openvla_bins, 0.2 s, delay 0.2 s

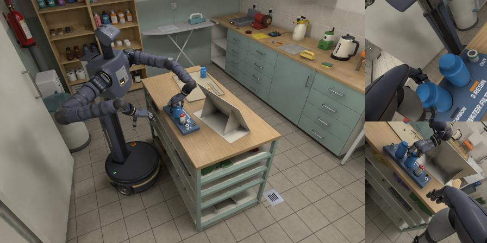R -233 14 1329, 5 77 63, 78 -43 46, 96, tips 15 -12 123, 21 106 124, 4 106 125, -13 107 122, -28 104 102. L -41 -100 1655, 3 78 62, 100 -8 5, 49, tips 14 -14 124, 24 -78 125, 5 -77 125, -10 -42 56, -22 -42 51. Base. Camera 1930, -5 -77 -63

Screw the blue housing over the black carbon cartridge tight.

128 128 128 128 128 128 255 128 128 128 128 128 128 128 128 128 128 128 128 128 128 128 128 128 128 130 154 149 90 128 128 128 128 128 128 128 128 128 128 128 128 128 128 128 128 128 128
